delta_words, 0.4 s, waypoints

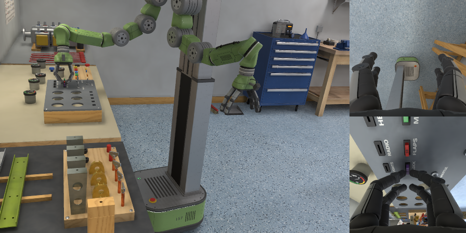R -529 548 1722, 10 94 -33, 96 0 29, 6, tips 18 -11 145, 18 11 146, -18 10 146, -18 -10 145. L 315 478 1332, 0 100 0, -92 0 -39, 126, tips 18 74 147, 18 -74 147, -18 -74 147, -18 74 147. Base. Camera 647, 3 37 93, 100 -9 0

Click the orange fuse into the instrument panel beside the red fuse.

R right 4 up 32 away 38 tipaway 0 open 9t500495501i500504501m500505501r500495501 L right 0 B500500500
